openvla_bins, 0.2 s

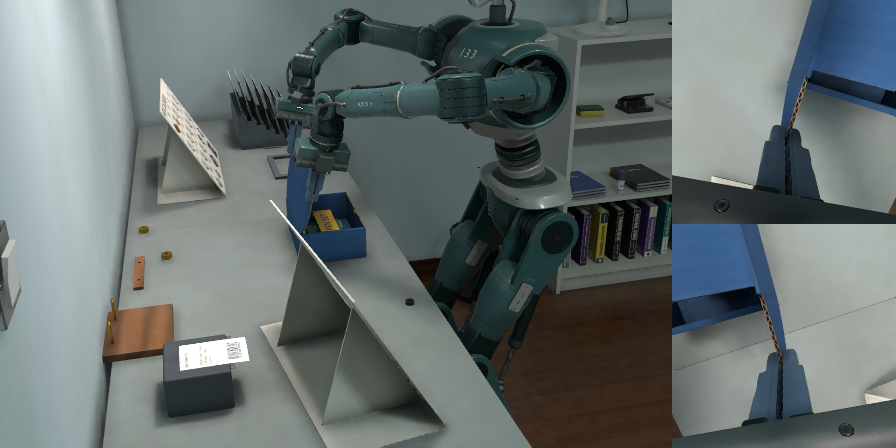R -111 -192 1942, -17 96 21, -97 -13 -21, 2. L -51 -63 1645, -22 85 47, 95 8 29, 2. Base. Camera 786, -4 -92 -40

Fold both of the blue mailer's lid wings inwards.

134 131 130 120 143 149 1 134 130 131 129 102 133 0 128 128 128
